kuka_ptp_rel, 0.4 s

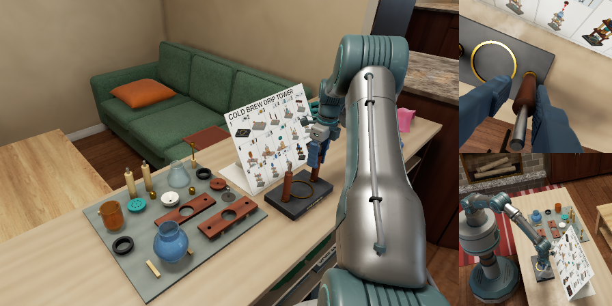R joints 40 57 68 0 55 122, 564 -447 115, 0 0 -100, 31 -95 0, 34. Torso joints 229. Base. Camera -33 223 713, 73 -39 -56, -47 -88 0

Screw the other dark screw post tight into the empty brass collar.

PTP_REL {A1 -0.57, A2 0.56, A3 -1.11, A4 -0.13, A5 0.68, A6 -33.56}
